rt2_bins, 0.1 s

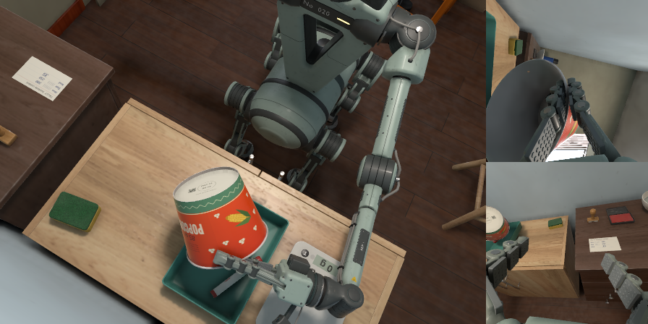R 410 -430 294, 88 14 -45, -4 -93 -37, 116. L 776 89 195, 21 -97 16, 41 23 88, 5. Camera 877 129 959, -34 -13 -93, -50 87 6

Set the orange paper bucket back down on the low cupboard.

0 128 128 128 128 128 128 0 123 121 132 138 118 129 255
